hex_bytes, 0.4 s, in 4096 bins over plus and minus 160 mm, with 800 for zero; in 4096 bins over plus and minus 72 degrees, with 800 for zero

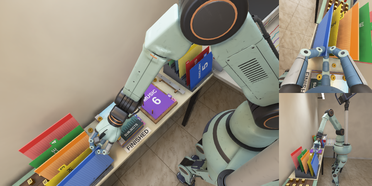R -206 636 184, -56 70 -44, -54 9 83, 0, tips 0 -9 145, 5 5 146, -5 5 146. Base. Camera 803, -5 82 57, 100 6 0

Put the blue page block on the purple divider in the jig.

79D8C44A281F85A880B2D800800800800800800800800800800800800
